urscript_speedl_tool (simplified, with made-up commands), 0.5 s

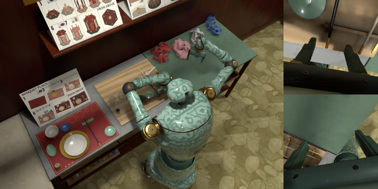R 461 1394 1213, -1 100 1, 97 1 -23, 99. L 207 1557 1000, 0 100 0, 83 0 56, 60. Base. Camera 1627, 3 84 54, 100 -3 0

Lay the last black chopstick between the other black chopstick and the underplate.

right: speedl(in_tool([0.000, 0.000, 0.000, 0.00, 0.00, 0.00]), a=5)
right: rq_move(27)
left: speedl(in_tool([0.002, -0.010, 0.042, 0.00, 0.00, -0.02]), a=5)
left: rq_move(201)
set_base([0.000, 0.000, 0.000])
